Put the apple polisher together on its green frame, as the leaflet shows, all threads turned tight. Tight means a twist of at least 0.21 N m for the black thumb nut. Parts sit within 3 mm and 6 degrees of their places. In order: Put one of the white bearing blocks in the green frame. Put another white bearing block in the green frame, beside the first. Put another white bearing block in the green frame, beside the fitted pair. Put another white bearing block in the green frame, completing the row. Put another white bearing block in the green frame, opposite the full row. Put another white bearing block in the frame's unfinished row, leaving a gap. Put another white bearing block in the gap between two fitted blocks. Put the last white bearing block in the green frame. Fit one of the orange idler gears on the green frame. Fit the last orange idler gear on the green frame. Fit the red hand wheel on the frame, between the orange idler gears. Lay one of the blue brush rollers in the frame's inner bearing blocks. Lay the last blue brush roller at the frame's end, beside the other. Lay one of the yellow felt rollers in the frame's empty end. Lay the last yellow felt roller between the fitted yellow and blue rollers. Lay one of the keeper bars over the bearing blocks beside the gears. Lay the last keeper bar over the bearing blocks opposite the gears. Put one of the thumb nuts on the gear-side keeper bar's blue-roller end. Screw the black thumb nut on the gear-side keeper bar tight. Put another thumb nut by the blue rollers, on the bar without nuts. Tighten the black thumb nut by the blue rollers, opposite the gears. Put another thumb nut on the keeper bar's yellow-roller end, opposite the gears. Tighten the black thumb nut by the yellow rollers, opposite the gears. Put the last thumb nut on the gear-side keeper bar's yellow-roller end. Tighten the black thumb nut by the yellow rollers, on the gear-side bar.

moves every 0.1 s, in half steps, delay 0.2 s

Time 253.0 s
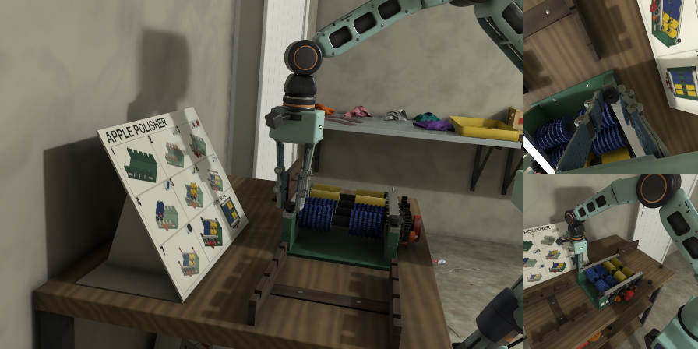C514 R522572499501600500411501545026e599460505

R497498503500554500500
R497498503500556500500
R497498503501554501500
R497498503501542501500
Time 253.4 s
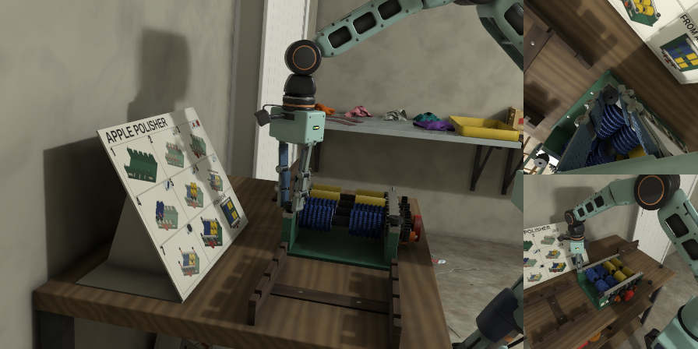C514 R522572499501600500435501576026e599461502

R500500500500482500500
hold
hold
hold
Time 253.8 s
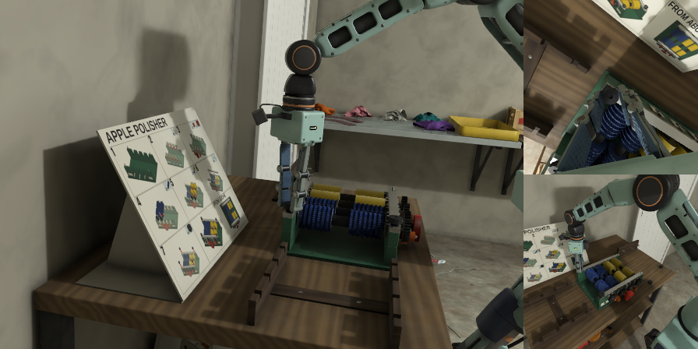C514 R522572499501600500435501576026e599461501

hold
R500500500500500500510
hold
hold
hold
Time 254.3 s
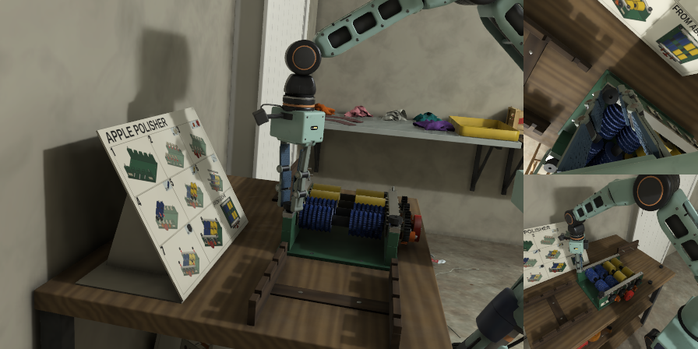C514 R522572499501600500435501576032e599461502

R499486499
R500462500
R514452522500486500500
R539462559500464500500
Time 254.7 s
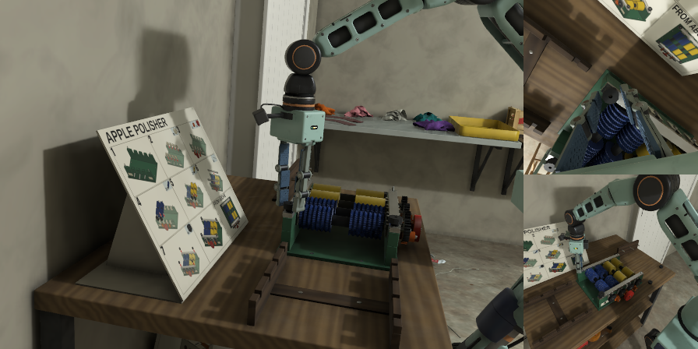C514 R522570499501600500435501576036e600459502

R558480590500446500500
R569492605500438500500
R573502609499434499500
R574506611499432499500
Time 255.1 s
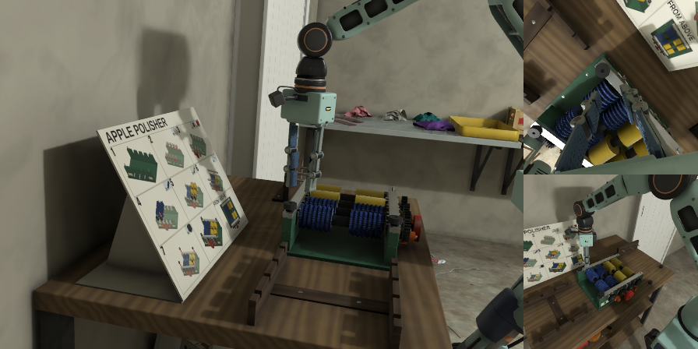C514 R531563513500600500416500554036e609450511

R574506611501432499500
R573506609501432499500
R573506609501432499500
R573508612500430500500
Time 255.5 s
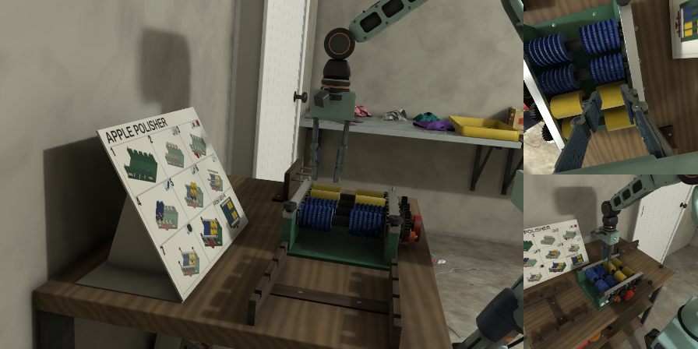C514 R547564537500600500400500507036e619444523

R573508609500432500510e539492556
R574508611501432499500e538496557
R571506610501432499500
R573506609501432499500
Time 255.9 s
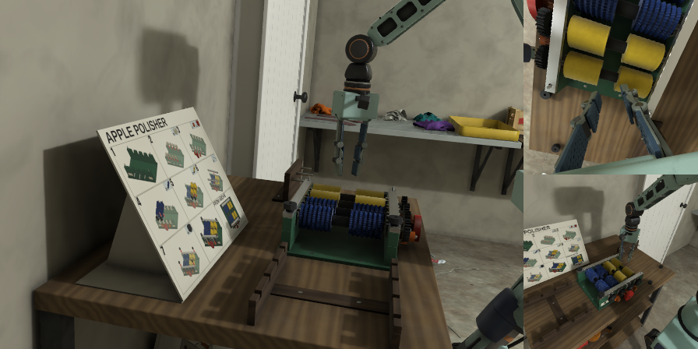C514 R563566561500600499410500457041e628442535

R572508608501432499500
R574510611501430499500
R573512612500432500500
R572516608500434500500
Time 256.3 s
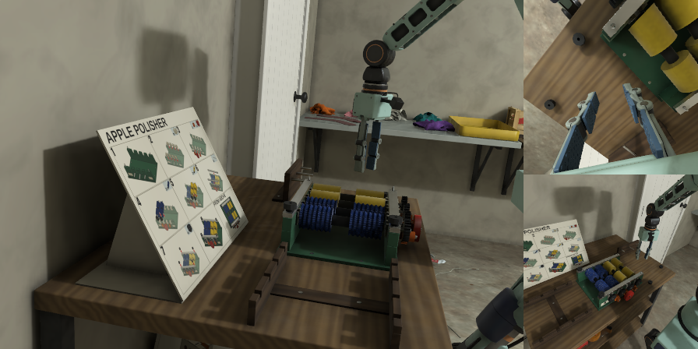C514 R579567584500600500443500418046e636443546

R569528605501434499500
R565540600501436499500
R552550580503450500500
R533554546503472500500
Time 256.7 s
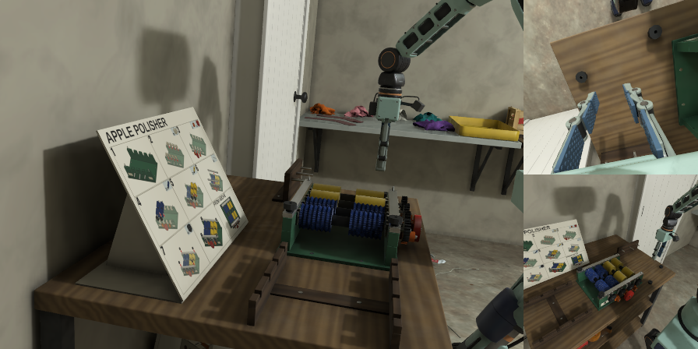C514 R594572608500600499489499401046e642448561

R514542519503486500500
R502518506
R500504500
R499500499
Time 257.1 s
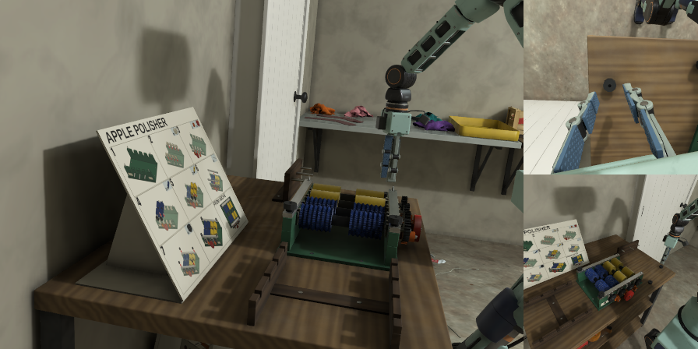C514 R601582617500600500509500400046e643453567

hold
R500514500500514500500
R501538499500538500500
R501554499500544500500
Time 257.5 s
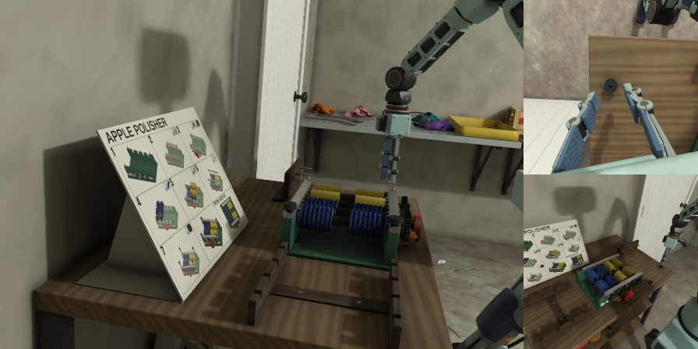C514 R601582617500600500508500400046e643453568

R501552499500530500500
R501538499500514500472
hold
R500502500
